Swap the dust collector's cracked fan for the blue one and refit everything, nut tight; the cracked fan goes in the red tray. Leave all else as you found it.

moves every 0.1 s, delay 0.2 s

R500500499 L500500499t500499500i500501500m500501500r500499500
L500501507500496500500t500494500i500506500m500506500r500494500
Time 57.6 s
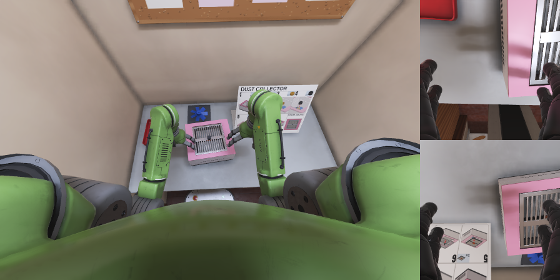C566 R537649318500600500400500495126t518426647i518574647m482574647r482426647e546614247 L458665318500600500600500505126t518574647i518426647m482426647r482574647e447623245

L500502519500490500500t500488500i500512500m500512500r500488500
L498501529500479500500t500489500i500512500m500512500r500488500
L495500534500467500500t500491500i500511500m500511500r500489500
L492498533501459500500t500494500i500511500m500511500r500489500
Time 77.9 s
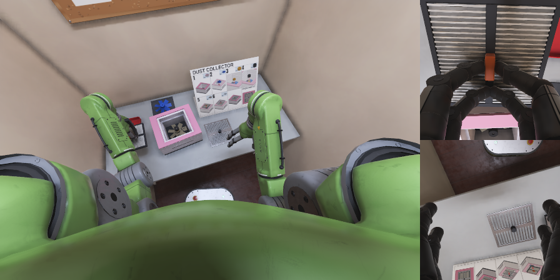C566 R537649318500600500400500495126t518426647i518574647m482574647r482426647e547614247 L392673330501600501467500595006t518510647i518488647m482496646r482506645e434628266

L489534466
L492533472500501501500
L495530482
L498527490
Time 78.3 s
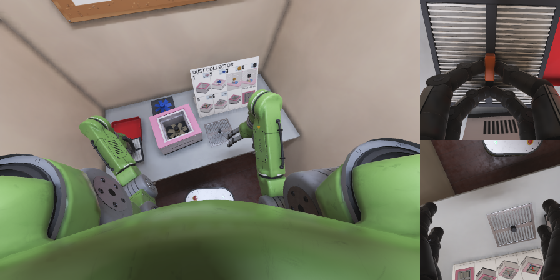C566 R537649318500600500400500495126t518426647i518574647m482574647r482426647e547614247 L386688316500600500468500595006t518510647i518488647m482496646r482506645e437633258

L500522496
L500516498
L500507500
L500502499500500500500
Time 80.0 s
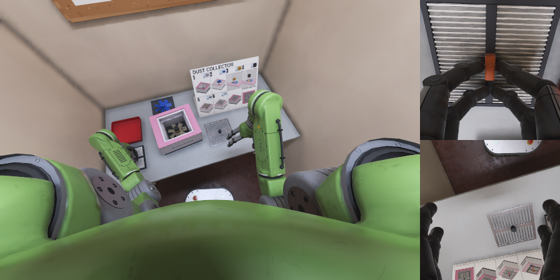C566 R537649318500600500400500495126t518426647i518574647m482574647r482426647e547614247 L385700312500600500469500595015t518515646i518484646m482491646r482510645e438636256

hold
L500495499m500498500
L500486499r500501500
L501476500
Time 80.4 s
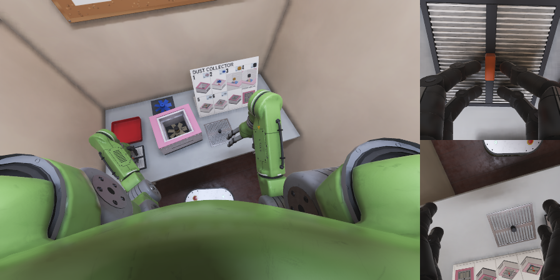C566 R537649318500600500400500495126t518426647i518574647m482574647r482426647e547614247 L385699312500600500469500595023t518520646i518481647m482482647r482518646e438636256

L504469501
L509468505
L516470510
L524473516
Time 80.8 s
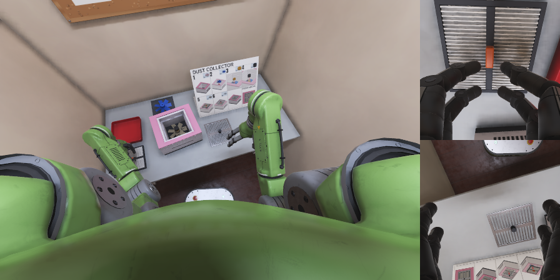C566 R537649318500600500400500495126t518426647i518574647m482574647r482426647e547614247 L386688313500600500469499595023t518520646i518481647m482481647r482519646e438633256

L531474520
L536474524
L538474525
L539474526t500499500
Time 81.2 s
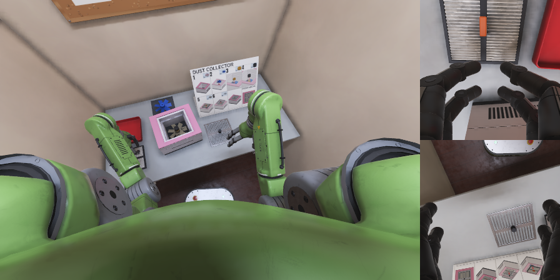C566 R537649318500600500400500495126t518426647i518574647m482574647r482426647e547614247 L398677321499600500469500595023t518520646i518481647m482481647r482519646e440630258

L540475526500501499500
L541479527
L542485528
L544491529
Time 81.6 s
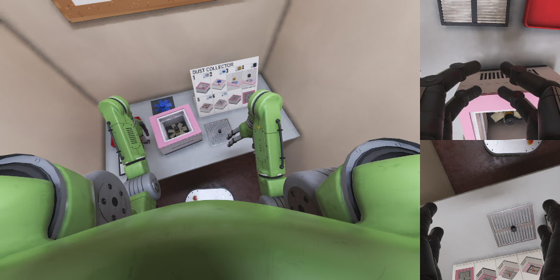C566 R537649318500600500400500495126t518426647i518574647m482574647r482426647e547614247 L414667333499600500470500595022t518519646i518481647m482481647r482519646e441626263

L545496530
L544499529500501499500
L541500527
L537501524
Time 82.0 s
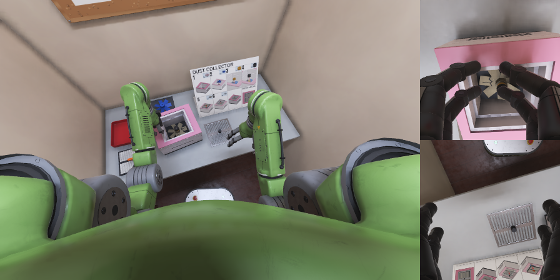C566 R537649318500600500400500495126t518426647i518574647m482574647r482426647e547614247 L433665345500600499470501595022t518519646i518481647m482481647r482519646e443625273

L532502521501500500500
L526503517
L521504513
L514503509
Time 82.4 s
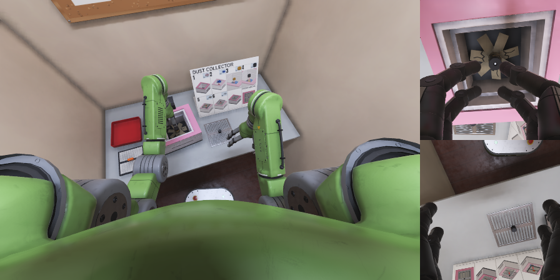C566 R537649318500600500400500495126t518426647i518574647m482574647r482426647e546614246 L446666354499600499471501596022t518519646i518481647m482481647r482519646e447625281

hold
hold
hold
hold
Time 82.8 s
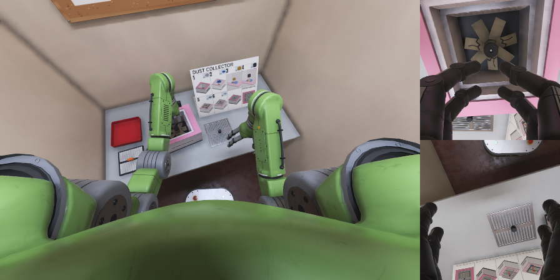C566 R537649318500600500400500495126t518426647i518574647m482574647r482426647e546614246 L450667357500600499470500596022t518519646i518481647m482481647r482519646e448625283

L500510499t500503500i500497500m500497500r500503500
L500521499t500509500i500492500m500491500r500509500
L499530499
L499532500
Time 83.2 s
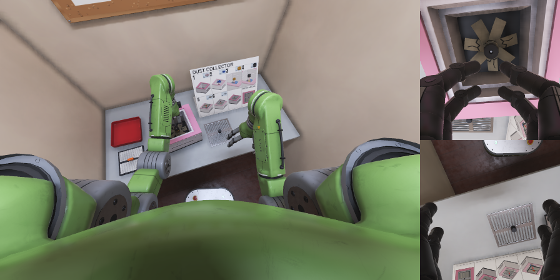C566 R537649318500600500400500495126t518426647i518574647m482574647r482426647e546614246 L450672357500600499470501596028t518522646i518478647m482479647r482521646e448627282

L500531499
L500526499
L500520498
L500514498
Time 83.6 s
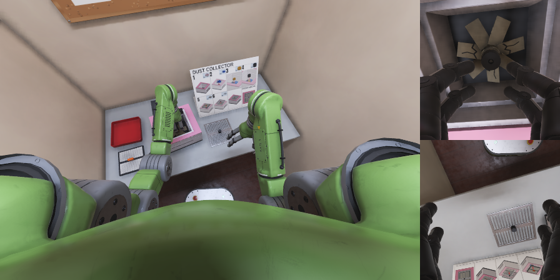C566 R537649318500600500400500495126t518426647i518574647m482574647r482426647e547614246 L450684357500600499471501596039t518528646i518473647m482473647r482527646e448632281

L500507499
hold
hold
hold
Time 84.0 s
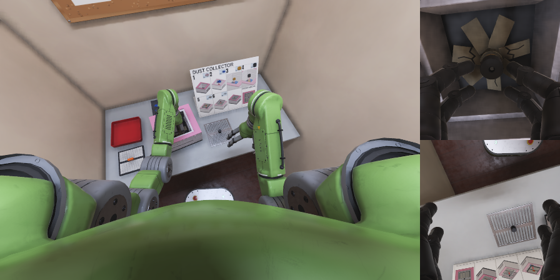C566 R537649318500600500400500495126t518426647i518574647m482574647r482426647e547614246 L450688357500600500470500596039t518528646i518473647m482472647r482527646e448633280

Lt500495500i500506500m500506500r500495500
Lt500489500i500511500m500511500r500489500
Lt500489500i500512500m500512500r500488500
Lt500497500i500502500m500502500r500498500
Lt500496498i500507497m500505498r500495498
Lt500489495i500517492m500514493r500487494
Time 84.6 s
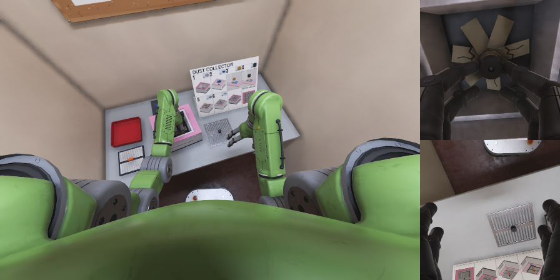C566 R537649318500600500400500495126t518426647i518574647m482574647r482426647e547614246 L450688357500600500471500596024t518521647i518480647m482482647r482518647e448633280

Lt500483492i500525488m500522489r500478489
Li500523490r500483492
L500499499t500481492i500525489m500512495r500488495
Lt500481493
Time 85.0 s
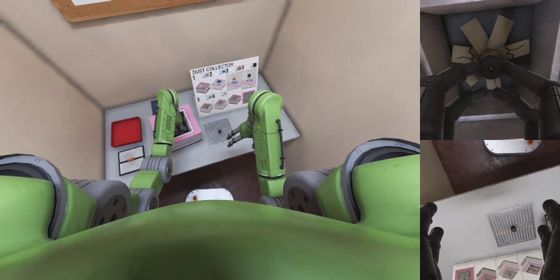C566 R537649318500600500400500495126t518426647i518574647m482574647r482426647e547614246 L450688357500600500471500596022t518520646i518482646m482495640r482506641e448633280

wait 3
L500499499500499500500
L500499499500498500500
L500499499500497500500
L500499499500496500500
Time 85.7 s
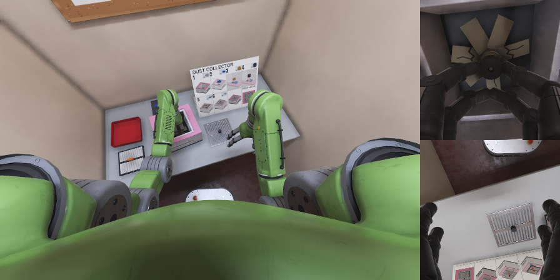C566 R537649318500600500400500495126t518426647i518574647m482574647r482426647e547614246 L450688357500600500469500595022t518519646i518482646m482495641r482506642e448633280

L500499500500493500500
L499499501500485500500
L498499502500475500500
L497499504500462500500
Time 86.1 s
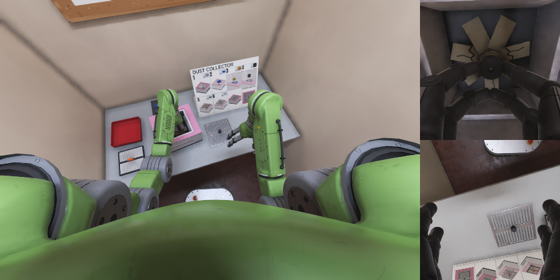C566 R537649318500600500400500495126t518426647i518574647m482574647r482426647e547614246 L449688358500600500459500591022t518519646i518482646m482495641r482506642e448633281

L495499504500451500500
L493499504500445500500
L492499502500444500500
L492499501500444500500
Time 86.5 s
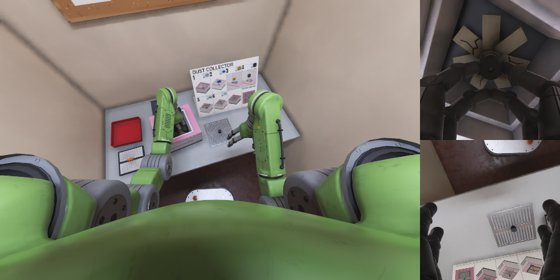C566 R537649318500600500400500495126t518426647i518574647m482574647r482426647e546614246 L447688360500600500412500548022t518519646i518482646m482495641r482506642e447633283

L492499499500444500500
L492499497500444500500
L492499496500444500500
L493499494500444500500
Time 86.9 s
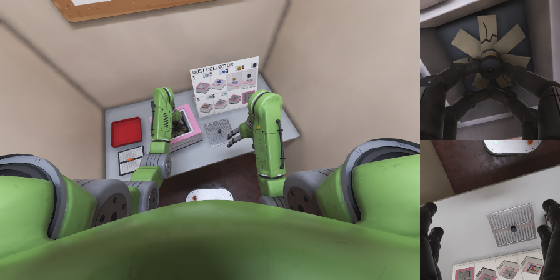C566 R537649318500600500400500495126t518426647i518574647m482574647r482426647e547614246 L444688360500600500404500471022t518519646i518482646m482495641r482506642e446634283

L494499493500444500500
L495499491500444500500
L497499491500445500500
L499499490500445500500
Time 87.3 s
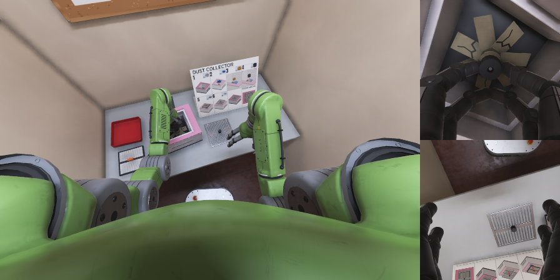C566 R537649318500600500400500495126t518426647i518574647m482574647r482426647e547614246 L441688358500600500454500411022t518519646i518481646m482495641r482506642e445636281

L500499490500446500500
L501499492500455500500
L502499494499467500500
L501499496499481500500
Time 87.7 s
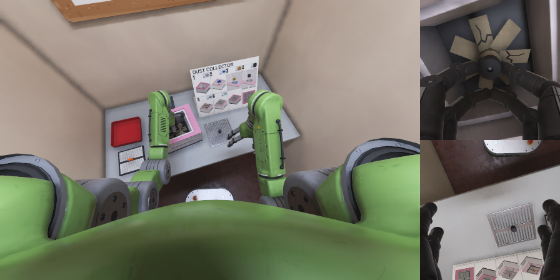C566 R537649318500600500400500495126t518426647i518574647m482574647r482426647e547614246 L441688354500600501526501403022t518519646i518481646m482495641r482506642e446638278

hold
hold
hold
L500499499500501500500t500491497i500514496m500506498r500494498
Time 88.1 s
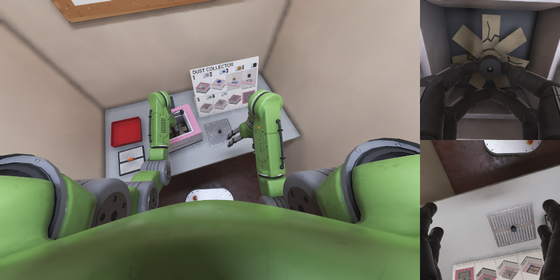C566 R537649318500600500400500495126t518426647i518574647m482574647r482426647e547614246 L441688354500600500542500409022t518518646i518481646m482495641r482506642e446638278

L500499499500502500500t500501500i500501500m500501500r500499500
L500499499500504500500i500499500m500499500r500501500
L500500500500508500500t500501500i500499500m500499500r500501500
L499500501500518500500t500502500i500499500m500498500r500502500
L499500503500528500500t500503500i500498500m500497500r500502500
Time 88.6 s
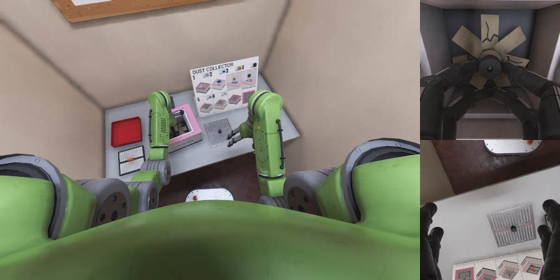C566 R537649318500600500400500495126t518426647i518574647m482574647r482426647e547614246 L441688354500600500536500407026t518520646i518479647m482493642r482508642e446638278

L500499506500542500500t500506500i500494499m500488502r500512502
L501499507500553500500t500504500i500494499m500485503r500514503
L503499508501559500500i500497500m500486504r500513503
L504499507501560500500r500508502
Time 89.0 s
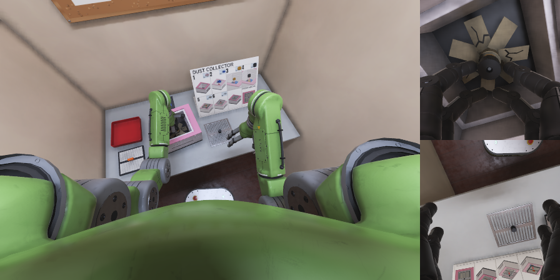C566 R537649318500600500400500495126t518426647i518574647m482574647r482426647e547614246 L441688356500600499481499402035t518525646i518474646m482484644r482517644e445637281

L506499506500560500500m500495501r500505501
L507499505500561500500i500501500r500503501
L508499503500560500500m500498500
L509499502500560500500
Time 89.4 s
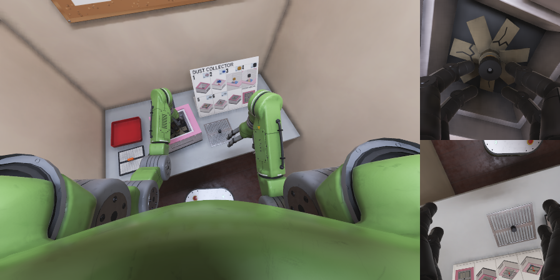C566 R537649318500600500400500495126t518426647i518574647m482574647r482426647e547614246 L443688359500600500413500450037t518526646i518473647m482475646r482525646e446635283

L509499500500561500500
L509499497500561500500
L508499495500560500500
L508499494500560500500
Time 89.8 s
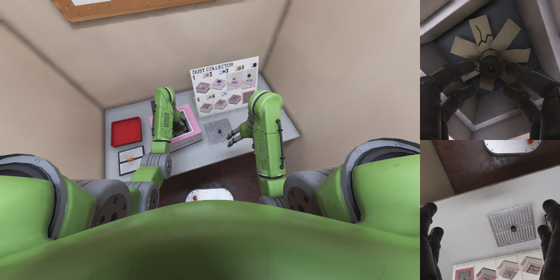C566 R537649318500600500400500495126t518426647i518574647m482574647r482426647e547614246 L447688360500600500406500534036t518526646i518474646m482474646r482526647e447634283

L506500492500560500500
L504500491500560500500
L502500490500560500500
L501499490500560500500
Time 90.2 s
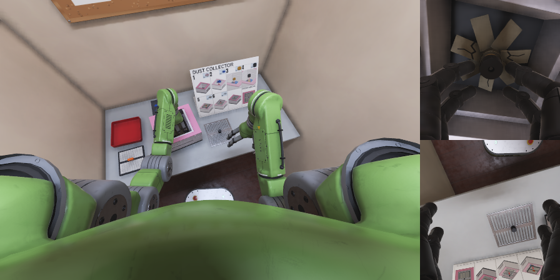C566 R537649318500600500400500495126t518426647i518574647m482574647r482426647e546614246 L449688357500600500464500593036t518526646i518474646m482474646r482526647e448633280

L499499490500560500500
L497499491500560500500
L495500492500560500500
L494500493500561500500
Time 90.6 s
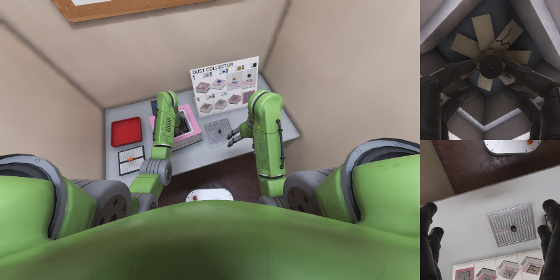C566 R537649318500600500400500495126t518426647i518574647m482574647r482426647e546614246 L449688354500600500547500588036t518526646i518474646m482474646r482526647e448632277

L492500493500561500500
L491499495500560500500
L491499498500560500500
L491499500500558500500
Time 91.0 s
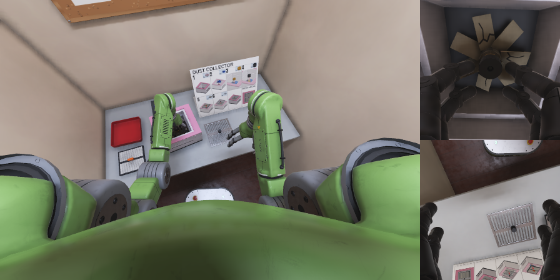C566 R537649318500600500400500495126t518426647i518574647m482574647r482426647e547614246 L446688351500600500598500521036t518526646i518474646m482474646r482526647e447631274

L493499501500549500500
L495500501500536500500
L498500500500520500500
hold
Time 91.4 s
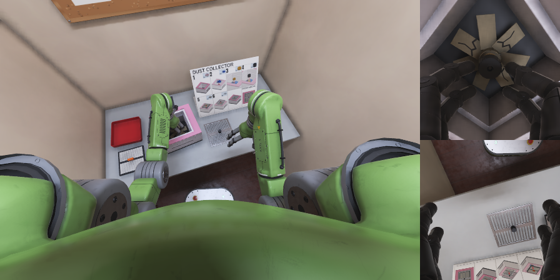C566 R537649318500600500400500495126t518426647i518574647m482574647r482426647e547614246 L443688352500600500589500454036t518526646i518474646m482474646r482526647e446628275

L500499499500501500500
hold
hold
Re500501500 Lt500497500i500503500m500502500r500497500e500495500
L500500499500499500500t500492500i500508500m500507500r500492500
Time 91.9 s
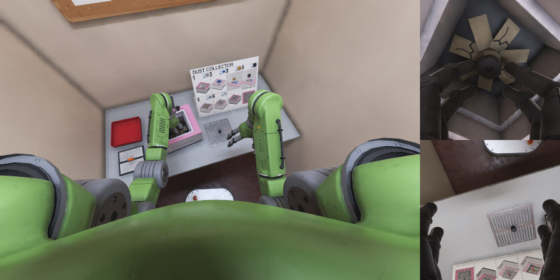C566 R537649318500600500400500495126t518426647i518574647m482574647r482426647e547614246 L443688352500600500585500448036t518526646i518474646m482474646r482526647e446628275

L500499499500498500500t500488500i500512500m500511500r500488500
L500499499500497500500t500495500i500505500m500505500r500496500
L501499499501496500500t500496498i500508497m500506498r500493497
L501500498501493500500t500489494i500518492m500513494r500486493
